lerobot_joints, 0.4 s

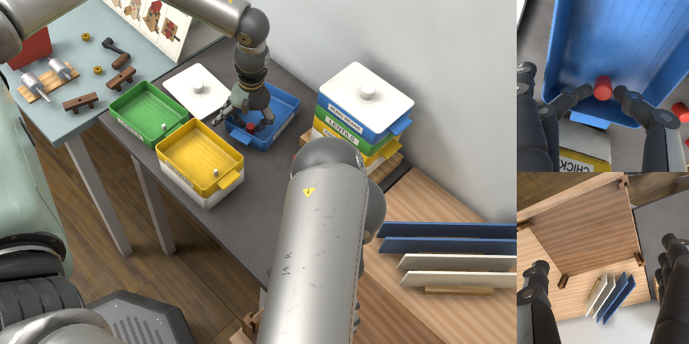R joints 143 50 -132 121 -76 27 63, 448 -291 303, 0 0 -100, 0 100 0, 126, tips 0 -75 145, 23 74 147, 0 74 147, -23 74 147. L joints 90 30 -113 80 -67 4 -84, 586 210 45, 0 -1 -100, 72 -70 0, 24, tips 0 22 145, 23 -80 144, 0 -20 146, -23 -89 140. Torso joints 811. Base. Camera 217 -479 1028, 27 47 -84, 88 -47 2
{"right_j1.pos": 142.5, "right_j2.pos": 50.1, "right_j3.pos": -131.8, "right_j4.pos": 121.2, "right_j5.pos": -75.5, "right_j6.pos": 27.4, "right_j7.pos": 62.6, "right_grip.pos": 100, "right_thumb_x.pos": 0.0, "right_thumb_y.pos": -75.3, "right_thumb_z.pos": 145.1, "right_index_x.pos": 23.0, "right_index_y.pos": 73.6, "right_index_z.pos": 146.7, "right_middle_x.pos": 0.0, "right_middle_y.pos": 73.6, "right_middle_z.pos": 146.7, "right_ring_x.pos": -23.0, "right_ring_y.pos": 73.6, "right_ring_z.pos": 146.7, "left_j1.pos": 90.0, "left_j2.pos": 30.2, "left_j3.pos": -113.0, "left_j4.pos": 80.2, "left_j5.pos": -66.9, "left_j6.pos": 4.0, "left_j7.pos": -83.5, "left_grip.pos": 19, "left_thumb_x.pos": 0.0, "left_thumb_y.pos": 21.7, "left_thumb_z.pos": 144.5, "left_index_x.pos": 23.0, "left_index_y.pos": -80.5, "left_index_z.pos": 144.5, "left_middle_x.pos": 0.0, "left_middle_y.pos": -19.7, "left_middle_z.pos": 146.3, "left_ring_x.pos": -23.0, "left_ring_y.pos": -88.5, "left_ring_z.pos": 140.4, "t1.pos": 810.8, "forward.pos": 0.0, "left.pos": 0.0, "turn_left.pos": 0.0}

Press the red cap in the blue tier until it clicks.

{"right_j1.pos": 142.5, "right_j2.pos": 50.1, "right_j3.pos": -131.8, "right_j4.pos": 121.2, "right_j5.pos": -75.5, "right_j6.pos": 27.4, "right_j7.pos": 62.6, "right_grip.pos": 100, "right_thumb_x.pos": 0.0, "right_thumb_y.pos": -75.3, "right_thumb_z.pos": 145.1, "right_index_x.pos": 23.0, "right_index_y.pos": 73.6, "right_index_z.pos": 146.8, "right_middle_x.pos": 0.0, "right_middle_y.pos": 73.6, "right_middle_z.pos": 146.8, "right_ring_x.pos": -23.0, "right_ring_y.pos": 73.6, "right_ring_z.pos": 146.8, "left_j1.pos": 90.3, "left_j2.pos": 30.4, "left_j3.pos": -112.9, "left_j4.pos": 80.5, "left_j5.pos": -67.2, "left_j6.pos": 4.1, "left_j7.pos": -83.4, "left_grip.pos": 23, "left_thumb_x.pos": 0.0, "left_thumb_y.pos": 24.0, "left_thumb_z.pos": 144.5, "left_index_x.pos": 23.0, "left_index_y.pos": -96.9, "left_index_z.pos": 134.0, "left_middle_x.pos": 0.0, "left_middle_y.pos": -22.6, "left_middle_z.pos": 146.3, "left_ring_x.pos": -23.0, "left_ring_y.pos": -95.5, "left_ring_z.pos": 135.4, "t1.pos": 810.9, "forward.pos": 0.0, "left.pos": 0.0, "turn_left.pos": 0.0}
